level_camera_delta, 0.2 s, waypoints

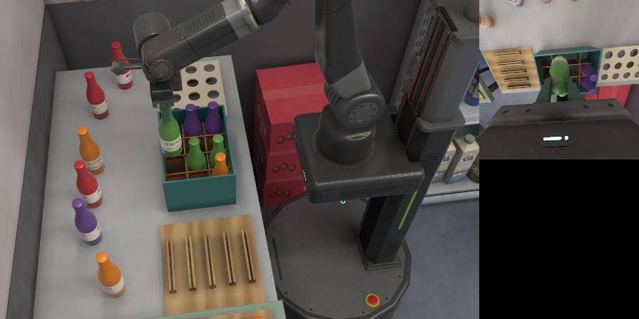R -177 952 869, 0 100 0, -14 0 99, 27. Base. Camera 1238, 0 79 61, 100 0 0

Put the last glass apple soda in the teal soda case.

R499530498500500500473 B500500500
